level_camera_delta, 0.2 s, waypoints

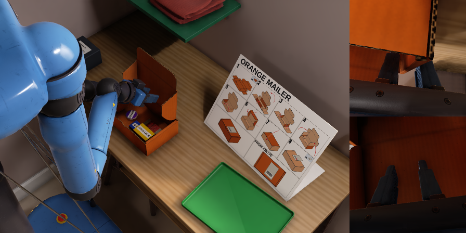R -87 1226 1079, 53 68 50, -69 1 72, 35. L -191 1325 1156, 51 71 48, -69 1 73, 28. Base. Camera 1381, 0 78 63, 100 0 0

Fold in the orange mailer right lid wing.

R483495467498500503500 L491474491501500499500 B500500500
